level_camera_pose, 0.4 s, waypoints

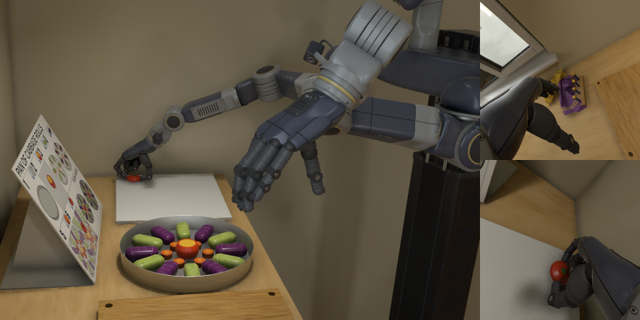R -291 661 1696, -4 100 0, -100 -4 8, 25, tips 16 19 107, 17 73 108, 6 45 63, -10 43 56, -22 42 51. L 69 288 725, 0 100 0, 91 0 42, 96, tips 15 12 123, 21 -106 124, 4 -106 125, -13 -107 122, -28 -104 102. Base. Camera 675, 2 32 95, 100 -5 0
R427665674496600500400496508025t500500500i500500500m500500500r500500500l500500500 L517572431500600500591500542096t500500500i500500500m500500500r500500500l500500500 B500500500

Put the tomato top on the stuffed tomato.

R428658671496600500400496508010t499505499i501494498r500501500
